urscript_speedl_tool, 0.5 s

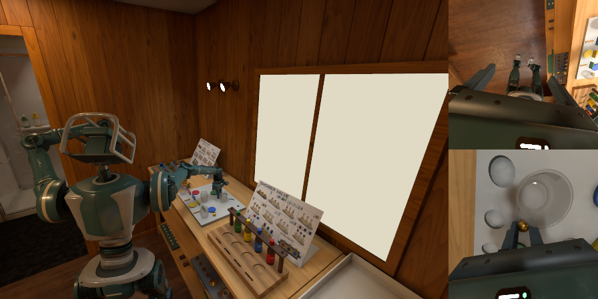R -37 858 1321, 7 100 -3, -46 0 -89, 21. L -669 458 1101, 0 100 0, 99 0 16, 110. Base. Camera 893, 0 34 94, 100 0 0

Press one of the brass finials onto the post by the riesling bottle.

speedl(in_tool([0.004, 0.000, -0.043, 0.00, 0.00, 0.00]), a=5) # right
rq_move(255) # right
speedl(in_tool([0.000, 0.000, 0.000, 0.00, 0.00, 0.00]), a=5) # left
rq_move(0) # left
set_base([0.000, 0.000, 0.000])
